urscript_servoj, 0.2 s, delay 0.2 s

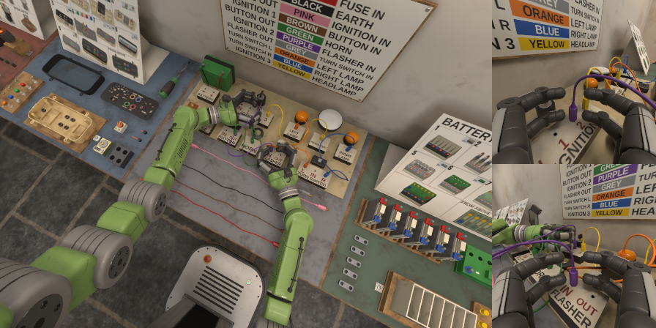R joints -9 -10 25 73 102 -39 7, 616 24 73, 74 67 -2, 67 -74 0, 24, tips 18 -20 131, 18 20 131, -18 20 131, -18 -19 131. L joints 13 23 17 41 108 -71 11, 734 127 73, 67 -73 -10, -74 -67 -1, 23, tips 18 20 131, 18 -19 130, -18 -20 130, -18 20 131. Torso joints 721. Base. Camera 297 -50 790, 29 16 -94, 46 -89 -1
servoj([-0.1523, -0.1786, 0.4305, 1.2795, 1.7734, -0.6760, 0.1246]) # right
rq_move(207) # right
set_thumb([0.018, -0.020, 0.131]) # right
set_index([0.018, 0.020, 0.131]) # right
set_middle([-0.018, 0.020, 0.131]) # right
set_ring([-0.018, -0.019, 0.131]) # right
servoj([0.2309, 0.3997, 0.2971, 0.7122, 1.8877, -1.2387, 0.2003]) # left
rq_move(208) # left
set_thumb([0.018, 0.020, 0.131]) # left
set_index([0.018, -0.019, 0.130]) # left
set_middle([-0.018, -0.020, 0.130]) # left
set_ring([-0.018, 0.020, 0.131]) # left
set_torso([0.721])
set_base([0.000, 0.000, 0.0000])

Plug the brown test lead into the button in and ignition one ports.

servoj([0.0031, -0.3846, 0.6619, 1.4393, 1.5097, -0.9826, 0.5303]) # right
rq_move(210) # right
set_index([0.018, 0.019, 0.131]) # right
set_middle([-0.018, 0.019, 0.131]) # right
servoj([0.3053, 0.1897, 0.5274, 0.9296, 1.7435, -1.4225, 0.5161]) # left
rq_move(209) # left
set_thumb([0.018, 0.019, 0.130]) # left
set_index([0.018, -0.020, 0.130]) # left
set_middle([-0.018, -0.019, 0.130]) # left
set_ring([-0.018, 0.019, 0.130]) # left
